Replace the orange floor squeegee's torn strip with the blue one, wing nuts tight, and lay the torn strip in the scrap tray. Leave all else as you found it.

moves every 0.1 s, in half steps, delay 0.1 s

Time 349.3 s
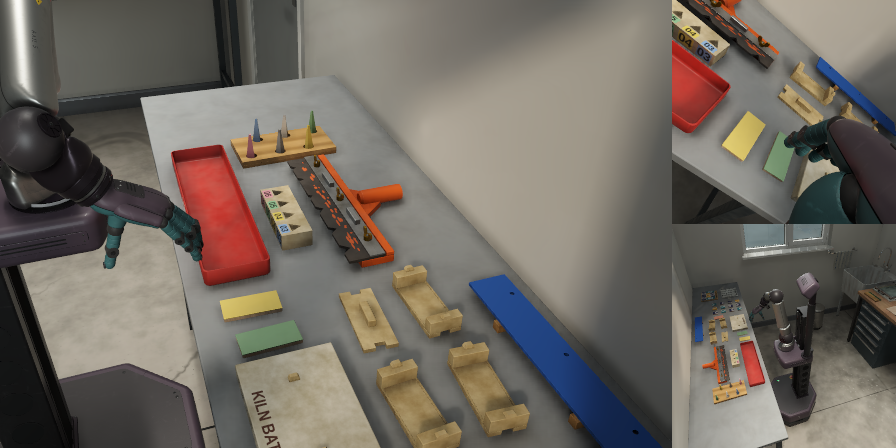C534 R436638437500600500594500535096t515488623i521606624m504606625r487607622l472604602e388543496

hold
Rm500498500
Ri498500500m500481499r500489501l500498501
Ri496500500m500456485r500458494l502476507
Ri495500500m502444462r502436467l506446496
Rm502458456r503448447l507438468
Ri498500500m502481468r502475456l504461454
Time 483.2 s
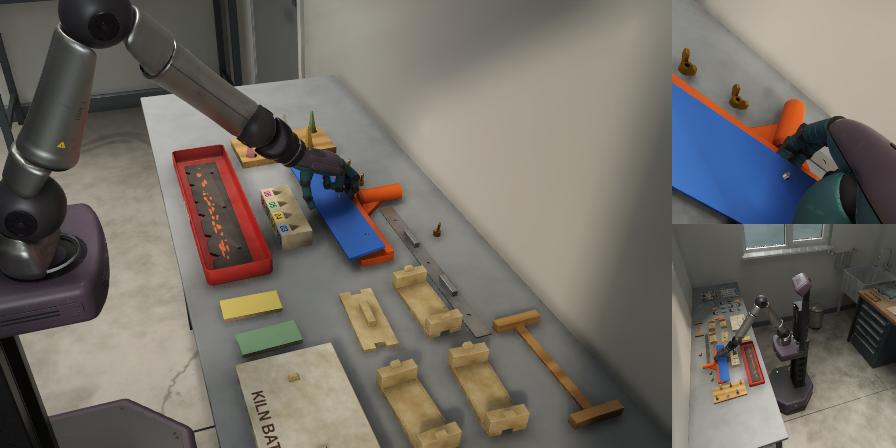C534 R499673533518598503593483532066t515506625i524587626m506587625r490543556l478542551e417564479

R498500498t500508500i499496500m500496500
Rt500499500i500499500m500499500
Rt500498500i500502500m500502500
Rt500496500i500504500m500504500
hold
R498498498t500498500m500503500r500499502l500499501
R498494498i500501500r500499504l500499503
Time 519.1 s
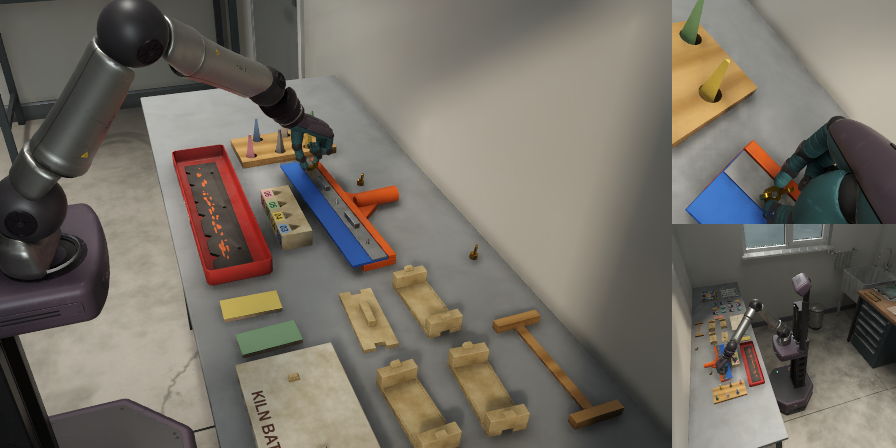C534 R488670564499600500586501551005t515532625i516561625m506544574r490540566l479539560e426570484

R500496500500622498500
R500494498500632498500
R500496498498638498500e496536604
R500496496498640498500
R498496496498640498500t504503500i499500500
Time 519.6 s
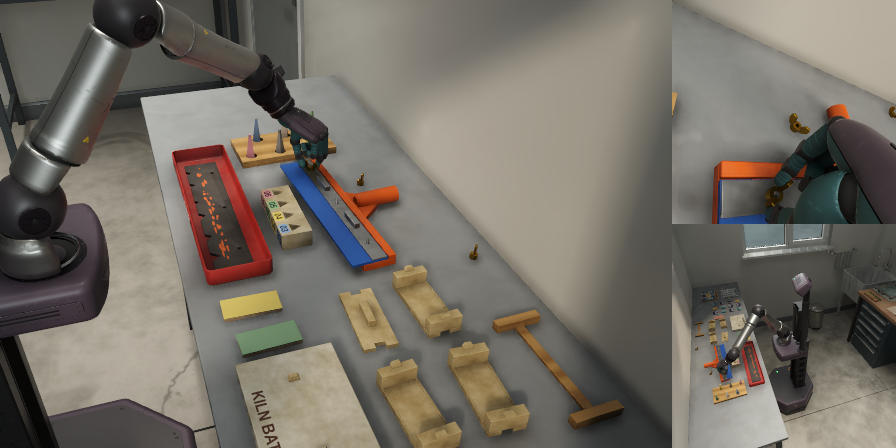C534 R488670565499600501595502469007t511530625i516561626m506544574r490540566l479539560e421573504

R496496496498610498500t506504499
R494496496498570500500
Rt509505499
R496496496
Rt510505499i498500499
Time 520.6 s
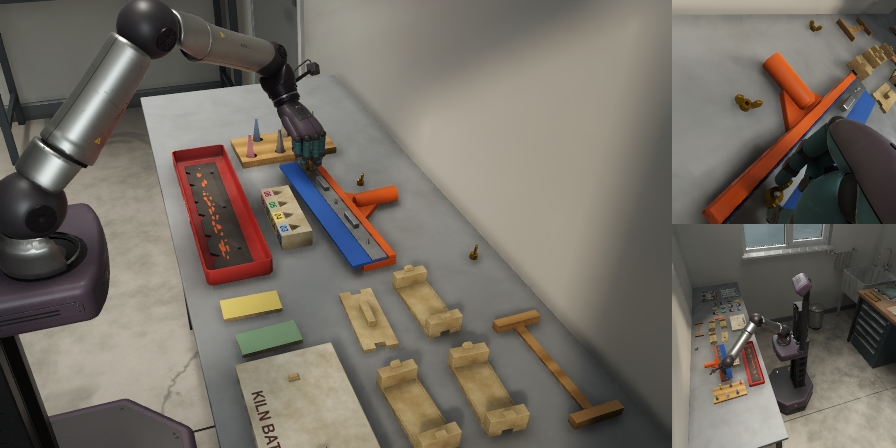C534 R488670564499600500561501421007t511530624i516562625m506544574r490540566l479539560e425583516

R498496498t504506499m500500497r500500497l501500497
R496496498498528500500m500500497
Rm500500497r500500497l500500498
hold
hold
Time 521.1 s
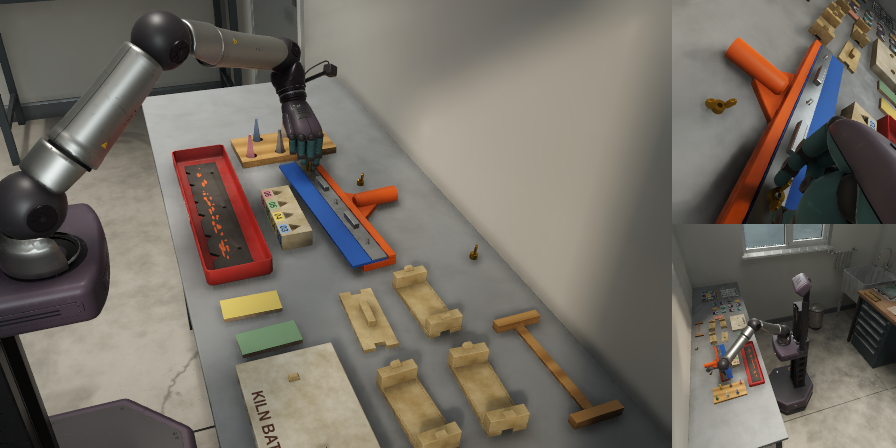C534 R488670564500600500541500409006t507531624i516561625m506544570r490540562l479539556e427588520

R498496496502458500500m500500498r500501499l500501499
R498494496502418500500t509504500i500498499m500500499
R498484496500418500500t508500501i499501500m500500502r500500502l501500501e475440445
R502472496500444500500t506497500i499505500m500500505r500499503l500500502
R518462494500472500500t504496500m500500505
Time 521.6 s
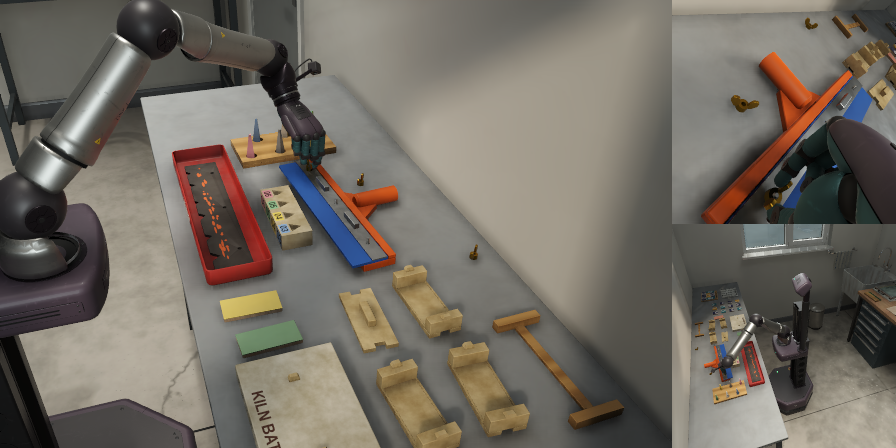C534 R488668564500600500571500429008t512530624i516562625m506544571r490540563l479540557e424580513

R538460489500482500500t504500500i500501501m500500502r500500502l500500502
R570468477500478500500m500500501r500500502
R597482468500470500500t501502500i500498500
R615494462500464500500l500499501
R617504460500464498500t499501500
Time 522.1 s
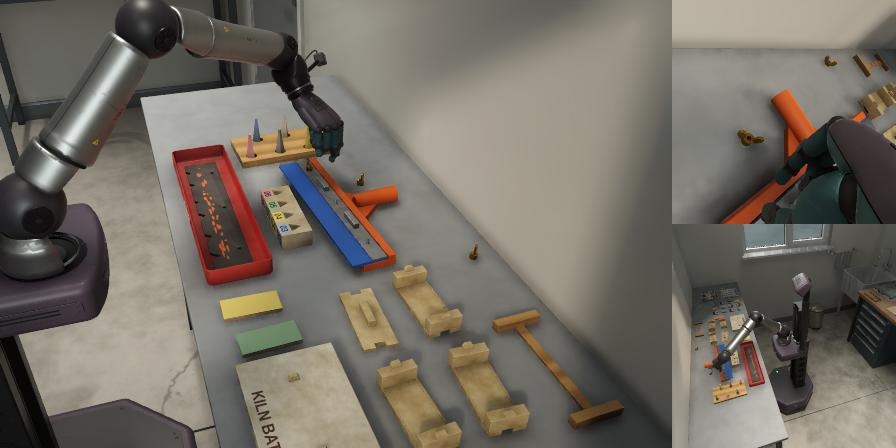C534 R501663561499600500582501442008t516530624i515563625m507544574r490540566l478540559e427580508

R595518468502466498500
R565530475502472498500
R534530487
hold
R504508496500496498500
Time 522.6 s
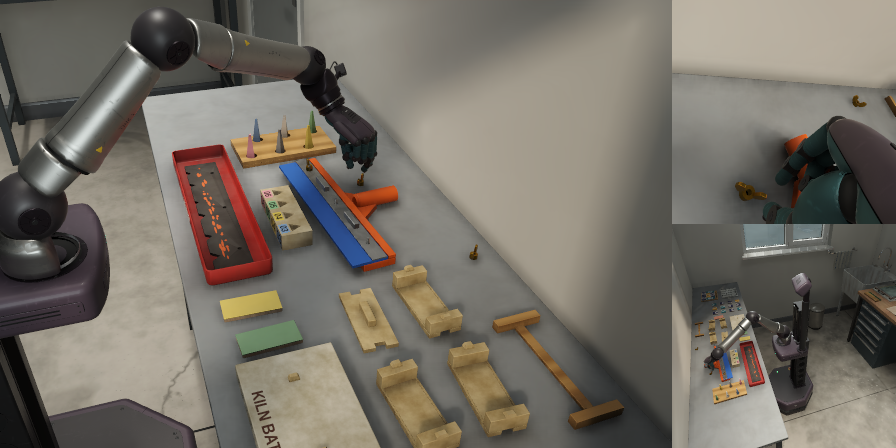C534 R514668556499600500590501457008t515531624i515563625m507544574r490540566l478539559e432582505

hold
hold
R500498498
R500500498
R500510498500494500500
R500522496500490500500e512506492
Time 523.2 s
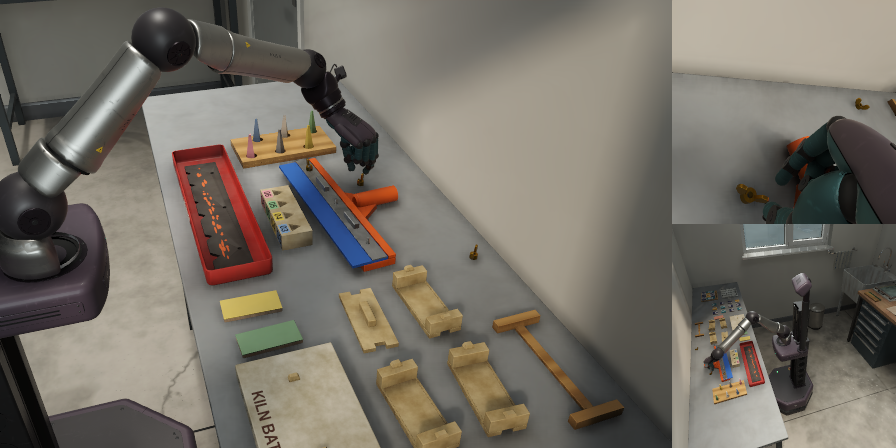C534 R515669556500600500591500458008t515531624i515563625m507544574r490540566l478539559e432583505

R500530496500488500500
R500532496500488500500
R500528496
R498524496
hold
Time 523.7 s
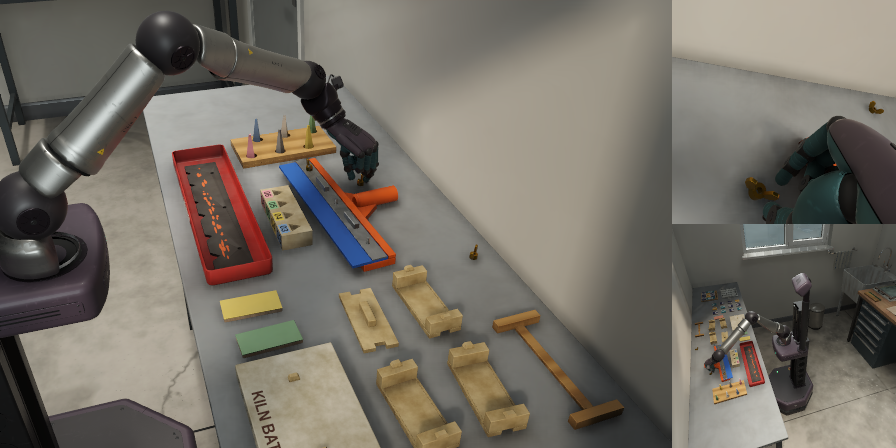C534 R515674556500600500593500464008t515531624i515563625m507544574r490540566l478539559e434583504

hold
hold
Rt500505500i500496500
hold
Rt500505500i500495500
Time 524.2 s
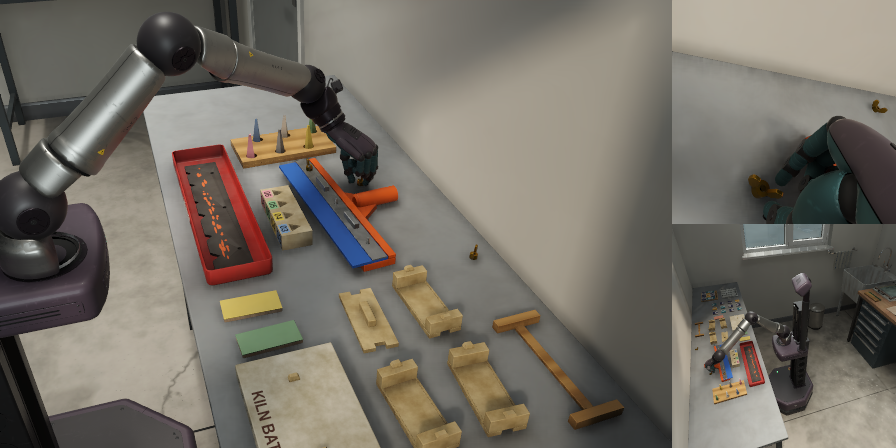C534 R515675556500600500594500465005t515533624i515562625m507544574r490540566l478539559e434584504

Rt500505500i501495500
Rt500505500i501495500
Rt500505500i501495500
Rt500505500i500495500
Rt500502499i500497499
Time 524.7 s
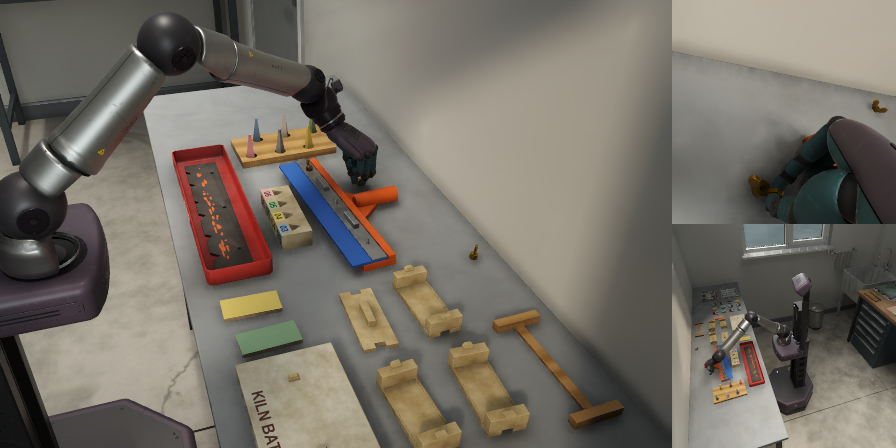C534 R515675556500600500594500465000t515539625i516556626m507544574r490540566l478539559e434584504

Rt501506497i501493497m500500499r500501499l501500499
Rt501511495i502489495m500500497r500500497l501501497
Rt501512496
Rm500500497r500500497
R500498498m500500497r500500497l500500498
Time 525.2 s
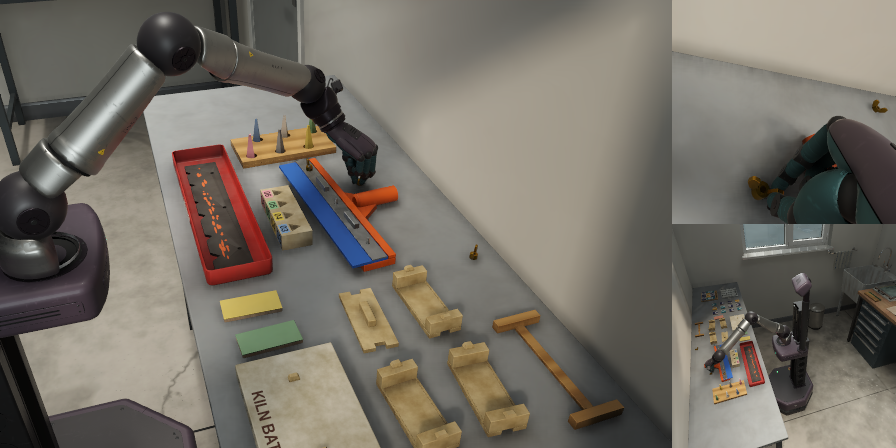C534 R515675556500600500594500465000t515540624i516554625m507544571r490540563l479540557e434584504

Rm500500497l500500498
Rm500500497r500500497l500500498
Rm500500497r500500497l500501498
hold
R498496498m500500497r500501498l500501498
R498484498
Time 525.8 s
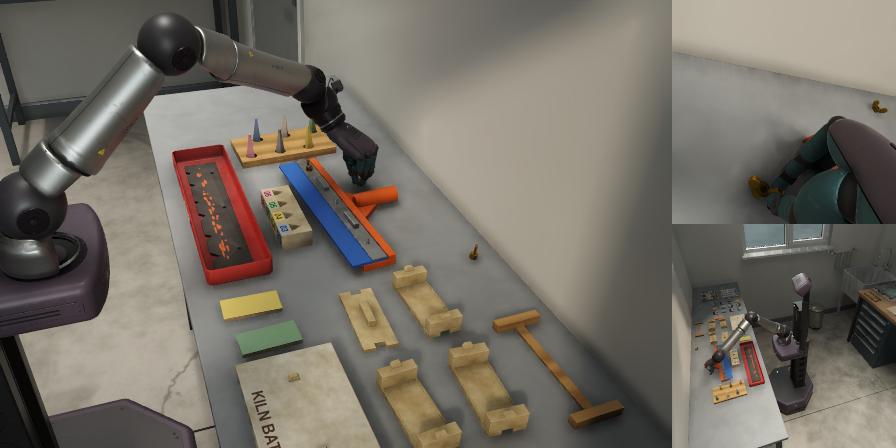C534 R515675556500600500594500465000t515540624i516554625m507544566r491540559l479541553e434584504

R498468498
R496446492500504498500t502510496m500501498r499501499l500501498
R490432480498508498500
R473438445496514496500
R458454413496518494500r500501499
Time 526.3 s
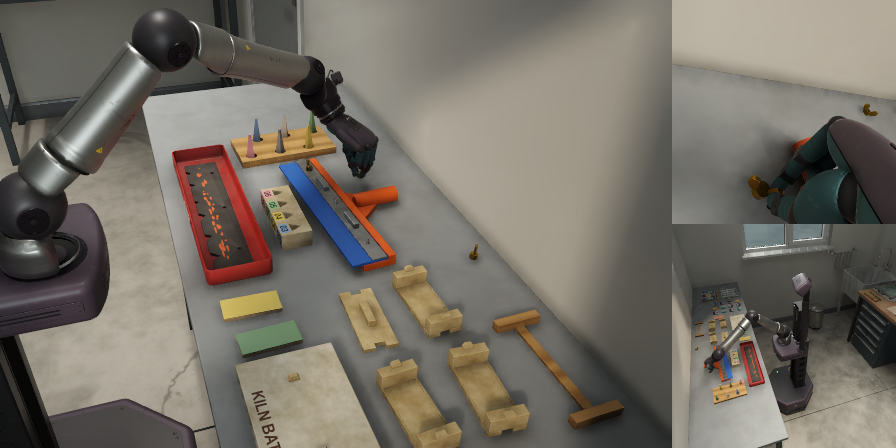C534 R514668555501600499593499463000t515540624i516554625m507545563r490542557l478542551e431580502

R444474385494520494500
R440486379494520494500e443442449
R446496389494518496500
R456500407494514496500
R467506433496510498500
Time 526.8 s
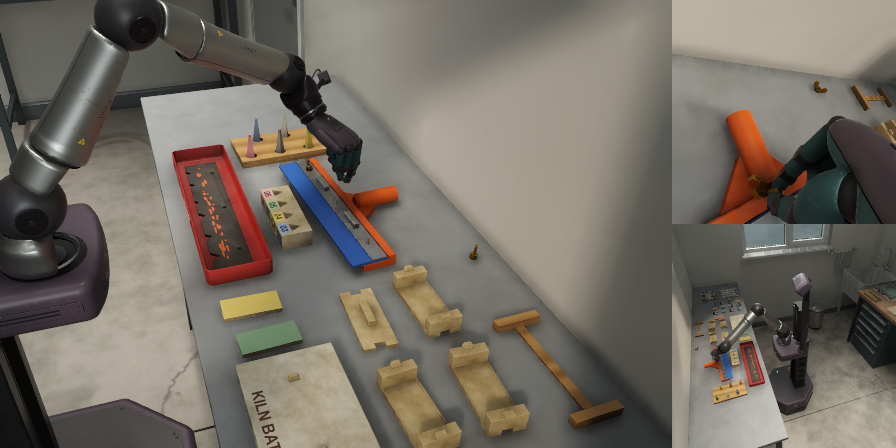C534 R504664535504600496587494452000t515540624i516554625m507545563r490542556l478542550e420569493

R477510452496508498500
hold
hold
hold
hold
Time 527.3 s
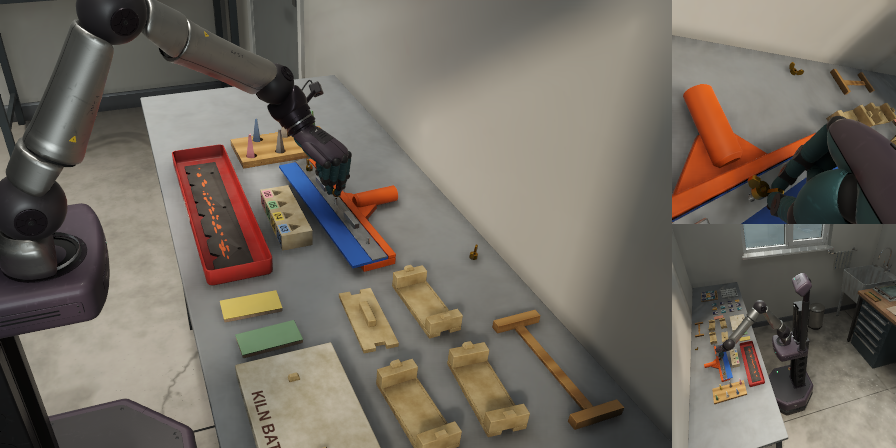C534 R501665527505600493585492448000t515540624i516554625m507545563r490542556l478542550e418567492

hold
R498502496
R498506494
R496508494
R498508496
R498506498500500498500
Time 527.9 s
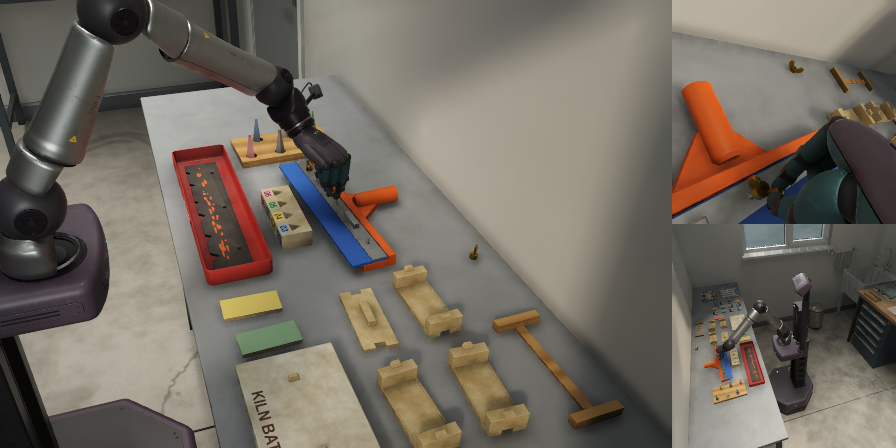C534 R501666527505600493585492448000t515540624i516554625m507545563r490542556l478542550e418567492

R498506498
R498506498
R498508498
hold
hold
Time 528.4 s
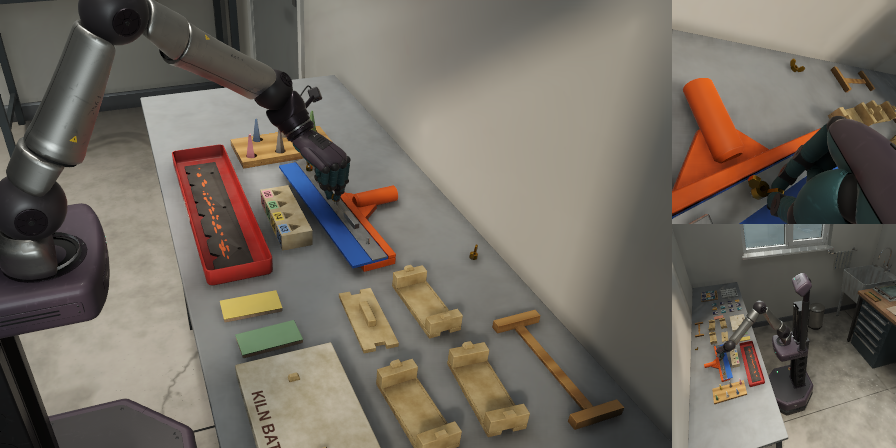C534 R501668527506600493585491448000t515540624i516554625m507545563r490542556l478542550e419568493

R500500496
hold
hold
hold
R498500498
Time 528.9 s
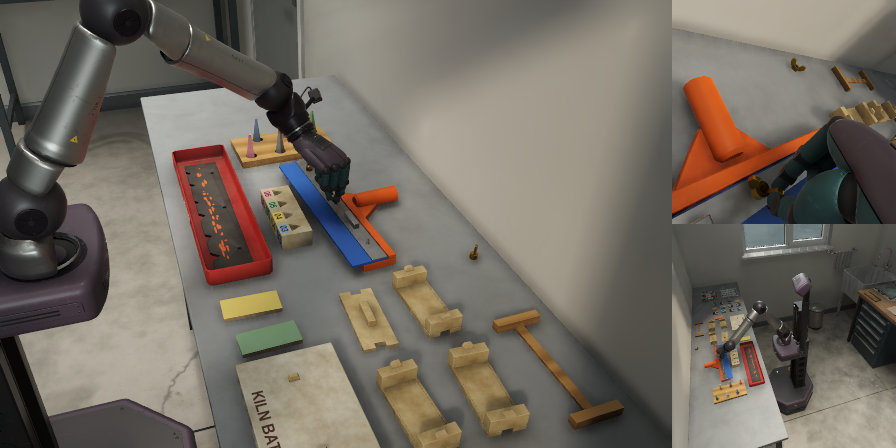C534 R501668527506600493585491448000t515540624i516554625m507545563r490542556l478542550e419568493

R498502498
R498504498
R498504498502502500500
R498502498502516500500
R496500500500532500500
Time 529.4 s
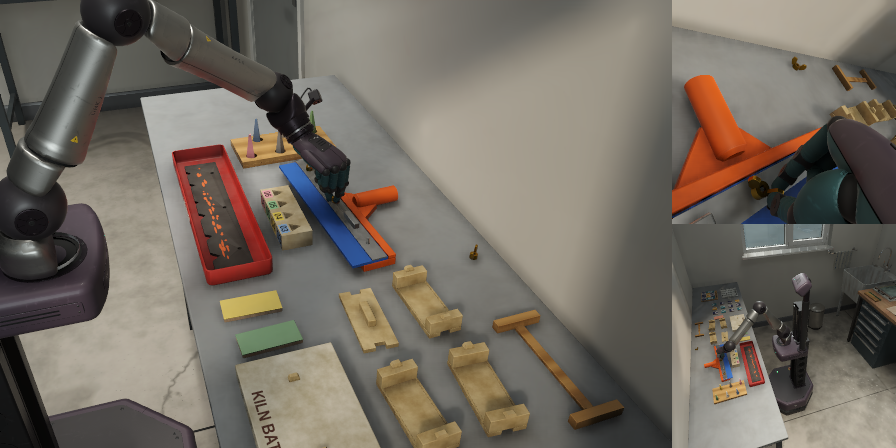C534 R501669527506600494584491446000t515540624i516554625m507545563r490542556l478542550e419568493

R496500502500544500500
R494500502500546500500t501508498i501492497
R494500502500534500500t501502499i501497499
R494500500500520500500t501499500i500501500
Rt501496500i500503500
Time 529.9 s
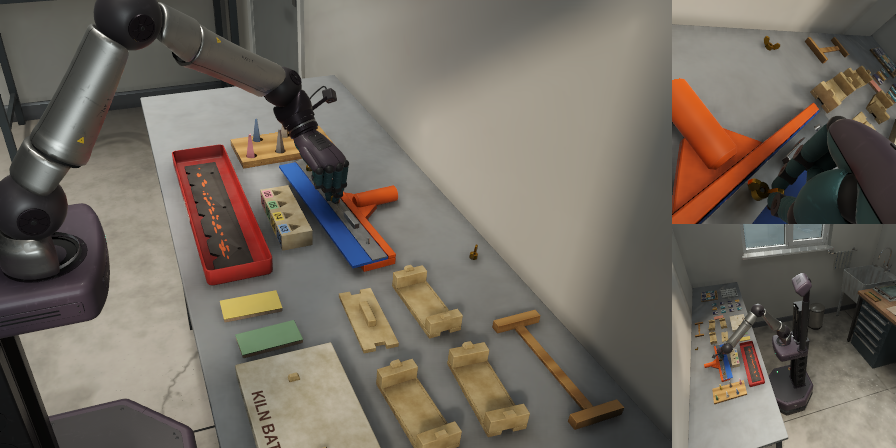C534 R500669527504600492568491427000t515540624i516556626m507545563r490542556l478542550e422572498

R498500498t500494500i499504499
Rt500494500i499505499m500498503r500500503l500498504
Ri499505500m500499503r500499504l500499503
Ri499503501m500499507r500500505l501498506
Rt500492501i499507501r500500504l500499502
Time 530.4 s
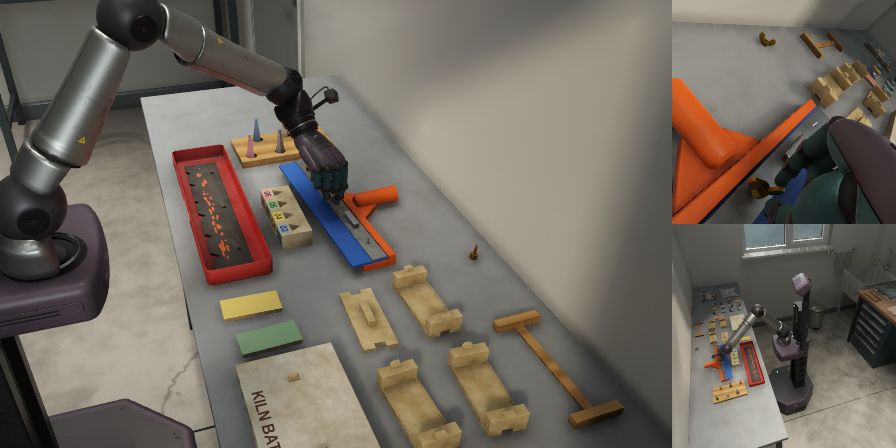C534 R500669527504600492567491427004t515533624i515562625m507544567r490542560l478540554e422572499

R500490498t500489501i500509500r500500504l501498503
R498482498502498500500m499500502r500500502l501499503
R494474506504486502500m499500502r500500502
R490474514506470504500m500500502
R485480526506458504500m500500502r500499501l500500501
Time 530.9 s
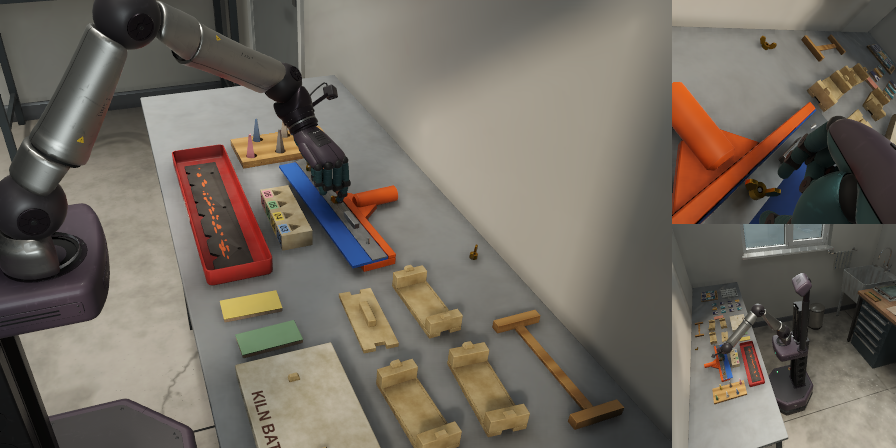C534 R499666528504600494571493430019t515523625i515571625m506544572r490542564l479539558e421570497

R481486534508450504500m500500502r500499501
R479498538508448506500m500500502e483482470
R479506536508450506500r500499501e491486470
R483516526506460506500
R490524516504470504500
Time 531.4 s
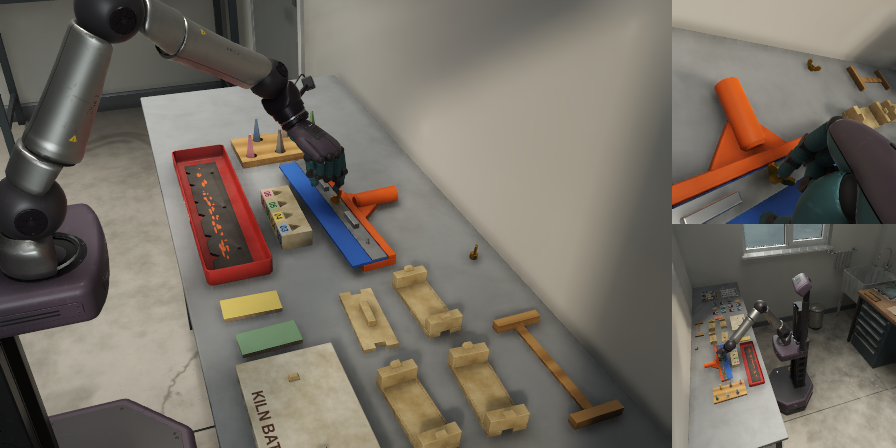C534 R496666535501600499590499457020t515522625i515571625m506543574r490540566l479539559e417567491

R502520506502480502500
R512512498502486500500
R522504488502488500500
R524500480502488500500
R523500470500488500500
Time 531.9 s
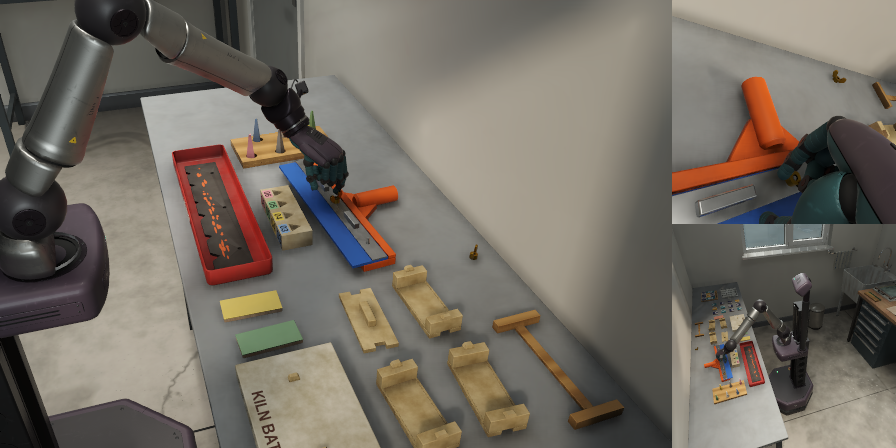C534 R498669535500600500594500467019t515522625i516569625m506543574r490540566l479539559e419567490

R517500464500488500500i499503501
R505500460500488500500i499504501
R495500460500488500500
R483500462500488500500i499504500
R475500465500490500500
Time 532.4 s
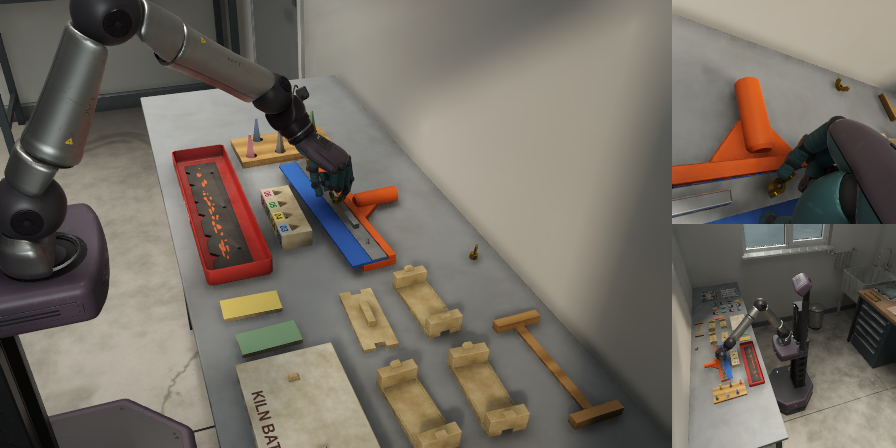C534 R500669530500600500597500475020t515522625i516571626m506543574r490540566l479539559e418566487

R466500475500488500500
R462498485500488500500i499499500
R462498499500488500500
R466498509500488500500i499496500
R474500519500486500500i500494499
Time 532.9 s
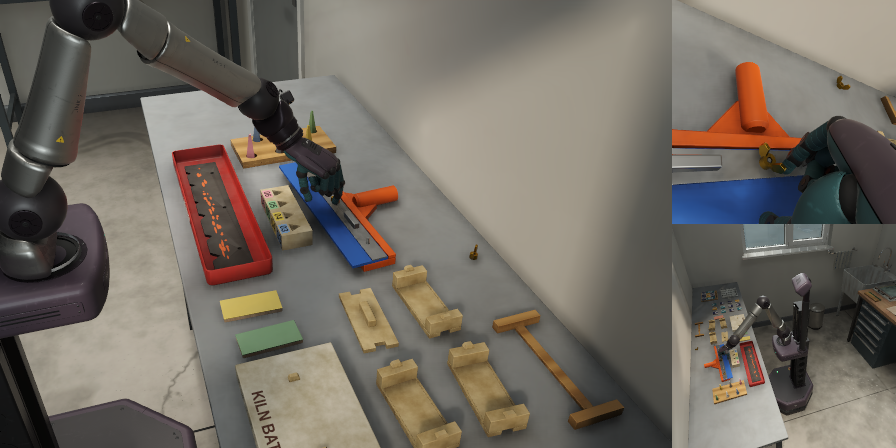C534 R494669527500600500598500482023t515522625i514577626m506543574r490540566l479539559e413563484

R481500526500486500500i500493499
R493498530500486500500i501493499
R503498532500486500500i501493499
R515498528502484500500i501494499
R524498522502484500500
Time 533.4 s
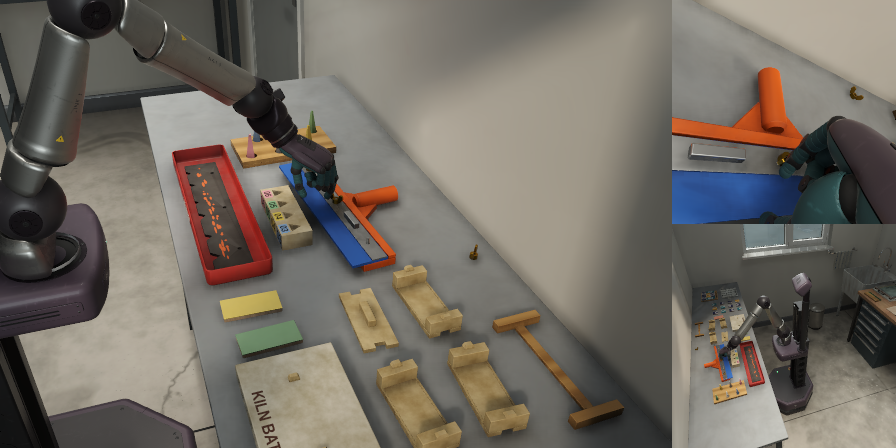C534 R492669532500600500600500492019t515522625i515569625m506543574r490540566l479539559e413563484

R530500511502484500500i501499500
R534500499500484500500i501501501
R534500485500484500500i500503501
R530500477500484498500i500505501
R523500466500484500500i499506501
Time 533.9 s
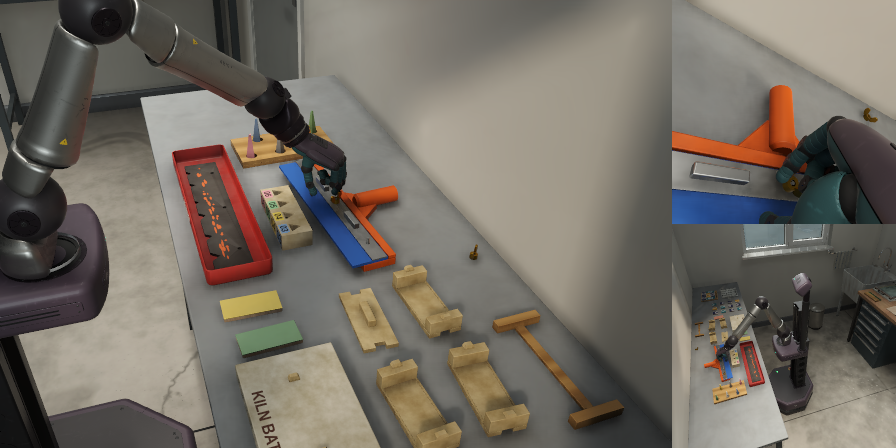C534 R498669533500600500600500502017t515522625i516565625m506543574r490540566l479539559e416564483

R513500462500484500500i499507501
R501498458500484500500i499507501
R491498456500484500500
R481498460500484500500i499505500
R475500467500484500500i499501500
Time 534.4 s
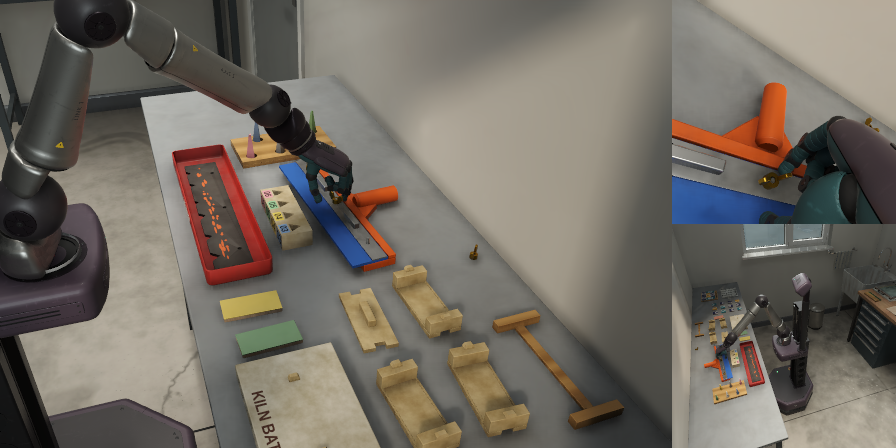C534 R499669526500600500599500515022t515522625i515576626m506543574r490540566l479539559e415563477

R478500478i499498500
R484500488i499496500
Ri499494500
Ri500494499
Ri500493499
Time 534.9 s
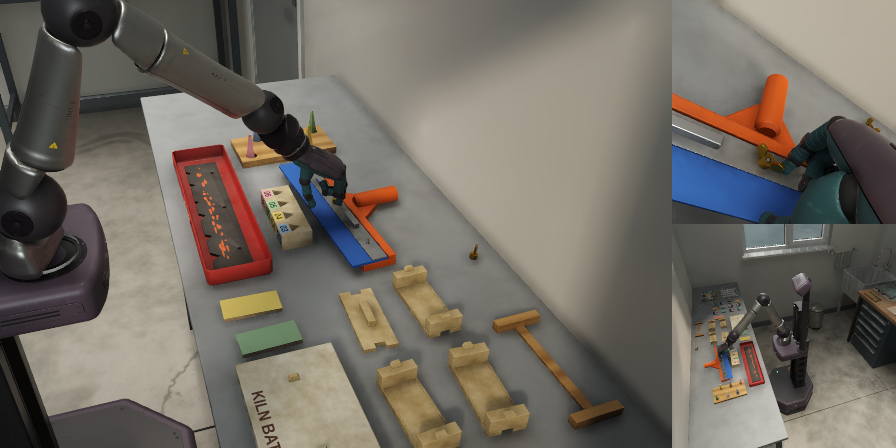C534 R496669523500600500598500519022t515522625i514575626m506543574r490540566l479539559e413562475

Ri501493499
Ri501494499
Ri501494499
R496498498500498500500
R486498500500494500500i501495499
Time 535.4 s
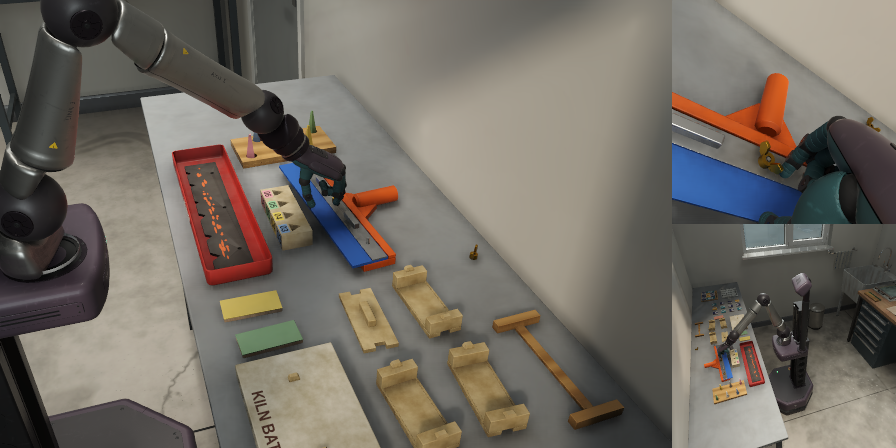C534 R496669523500600500598500519020t515522625i515571625m506543574r490540566l479539559e413562475

R476498504500488500500
R472498509500484500500e492496484
R474498515500482500500e496498484
R482500524502482500500e506502486
R489500528502480500500i501498500e512506488
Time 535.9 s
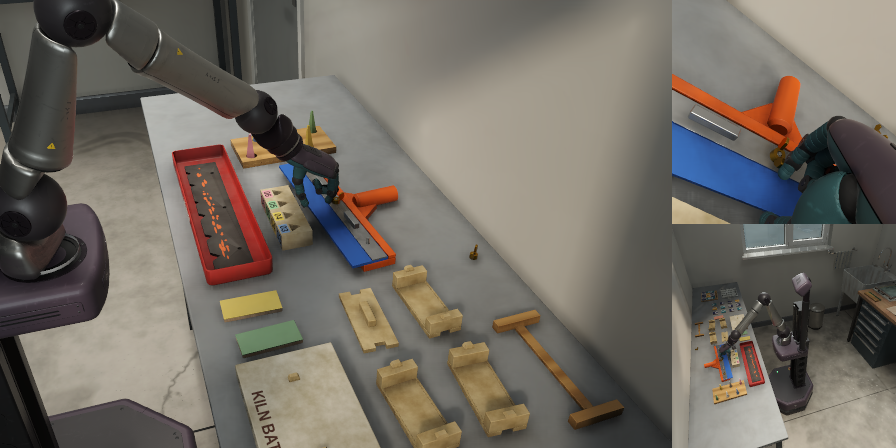C534 R492669525500600500596500528019t515522625i515569625m506543574r490540566l479539559e412562472

R501500530500480500500e522510488
R511500528500480500500i500501501e530516485
R522500522500480500500e538520479
R528500513500480500500i500504501e541524471
R534500503500480500500i500505501e543526461
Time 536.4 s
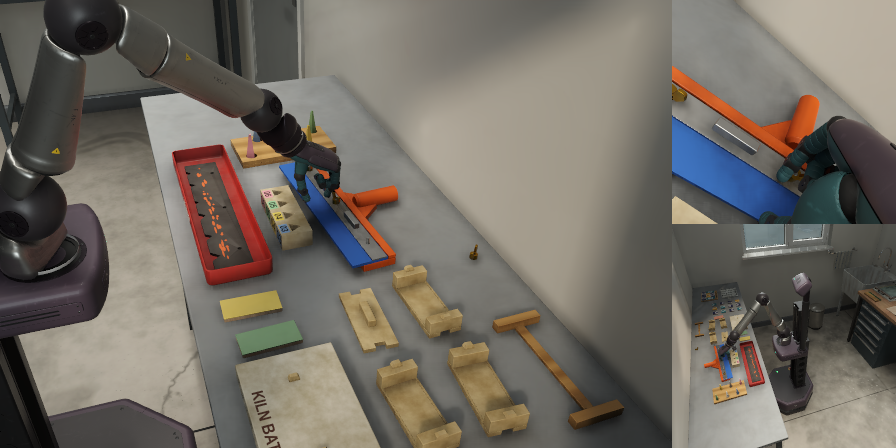C534 R494669530500600500592500540017t515522625i516567625m506543574r490540566l479539559e416564470

R536500491502480500500
R534498481502480500500i499506501
R529498471502480500500i499506500
R521498462500480498500
R511498456500480498500i498505500
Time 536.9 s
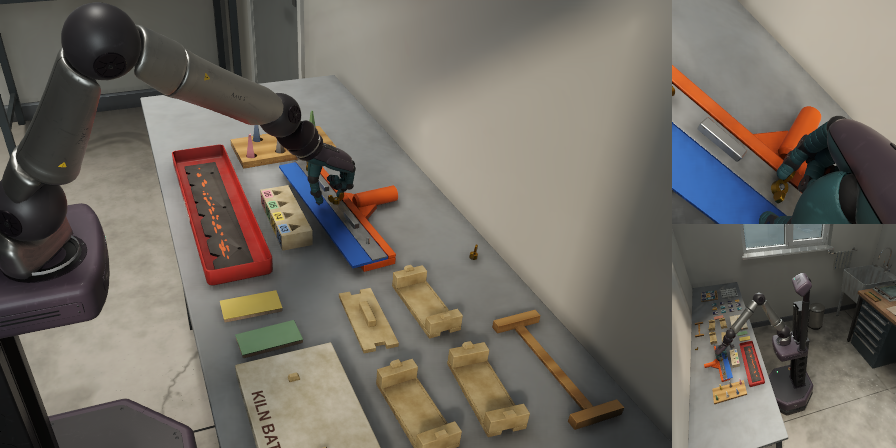C534 R500669528500600500585500553020t515522625i516572625m506543574r490540566l479539559e424570459

R499500456500480500500
R489500460500480500500
R479500468500480500500i499498500
R472500475500478500500i500496500
R466500487500478500500
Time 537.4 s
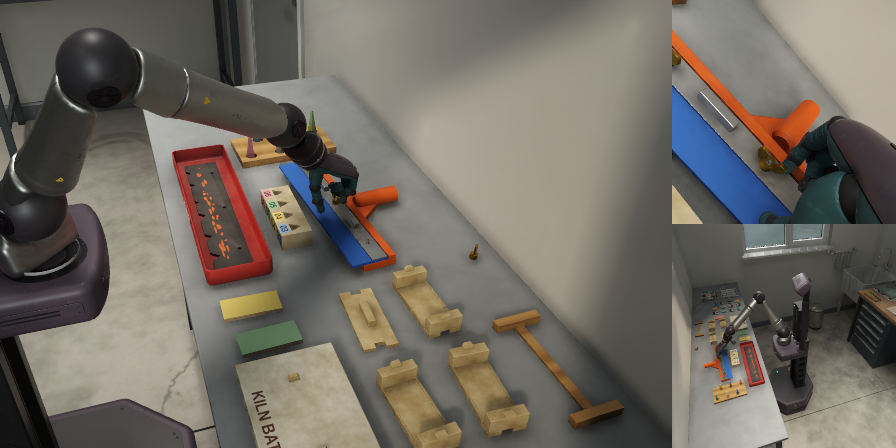C534 R499669521500600500576499564023t515522625i514577626m506543574r490540566l479539559e425574447

R466500497500478500500i501493499
R470500509500478500500i501492499
R476500520500476500500i501492499
R485498528500476500500i501494499
R495498530500476500500i501496499
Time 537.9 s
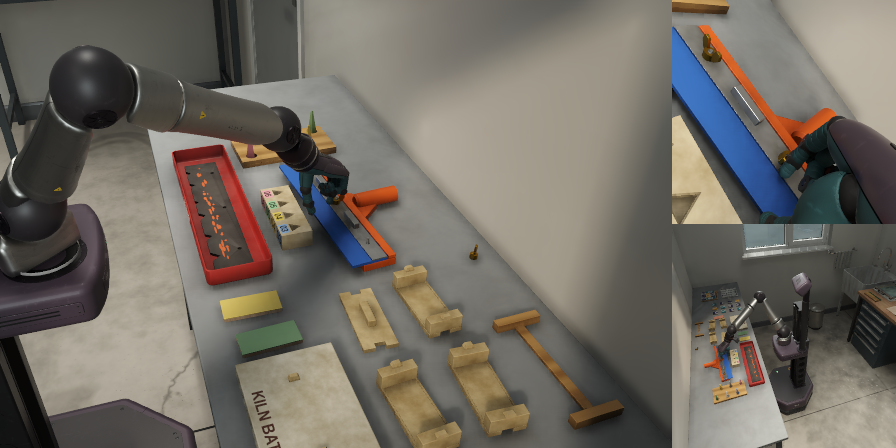C534 R494669523500600500566500575019t515522625i515569625m506543574r490540566l479539559e426578440

R509498530500476500500
R519500528500476500500
R528500521500476500500i500503501
R534500513500476500500i500505502
R538500501500476500500i500506502
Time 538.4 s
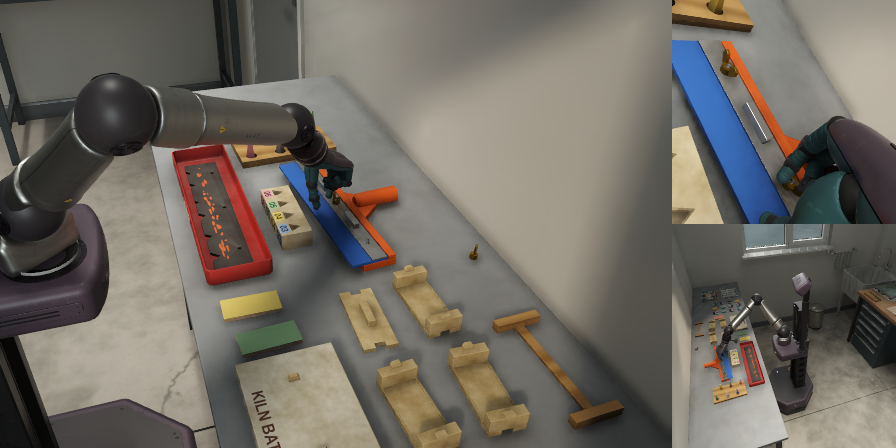C534 R497669527500600500553500585017t515522625i516566624m506543574r490540566l479539559e434587437

R536498493500478500500i499507502
R522488492500484500500i499506501e522542480
R508480496t500507499i499502500
R502478502t500507500
R500482508i499497499
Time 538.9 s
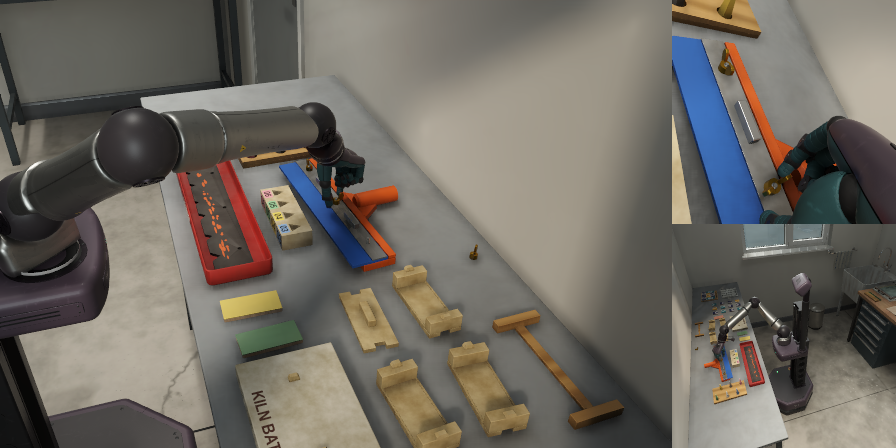C534 R501668527500600500544500590015t515527624i516572626m506543574r490540566l479539559e438594434

R504486510t500504500
R504490512t500501500i500498500
R504500508t500504499i500495499m500500498r500500498l500501499
R500512504m500500497r500500497l500501498
R498520500t500502500i500495500m500500501r500500501l500500501
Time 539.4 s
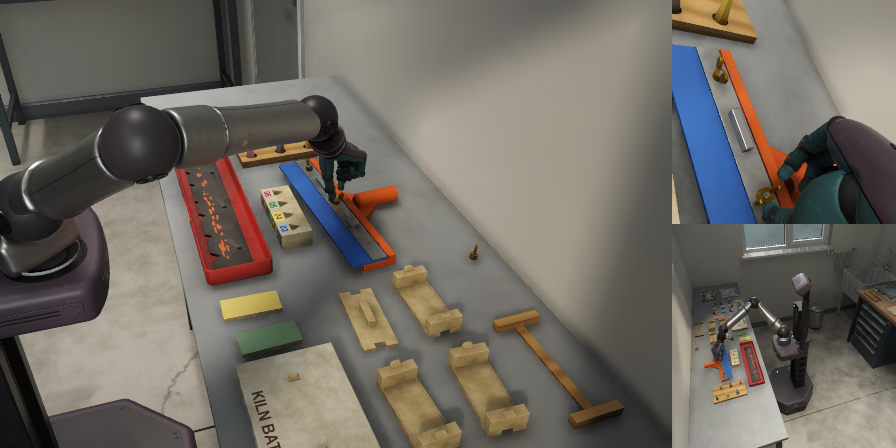C534 R502666529500600500544500590009t515531624i515567625m506543573r490540565l479539558e439593436

R498524500500508500500m500500502
R498518500500542500500t500498501i500502501
R498512500498578500500t500503499i500499499m500500499r500500499l500500499
R496504500498602500500t500505499i500496499m500500497r500500497l501501498
R498498500500612498500l501500497e402358688
